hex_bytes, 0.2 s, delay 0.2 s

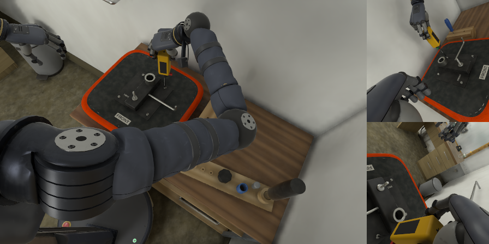R -31 632 557, 5 96 26, -98 0 19, 36, tips 14 22 124, 24 72 125, 6 73 125, -10 42 56, -22 42 51. L -403 602 504, 10 99 4, -92 10 -37, 61, tips 15 -9 125, 21 -85 126, 4 -85 125, -12 -86 122, -27 -88 109. Base. Camera 902, 5 90 43, 100 -6 0

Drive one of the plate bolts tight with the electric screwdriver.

8077FE811800800800C7D8108117F18008008007F57EC7F38008008008008008008008008008008008005CD800800800800800800800800800800800800800800800800800800
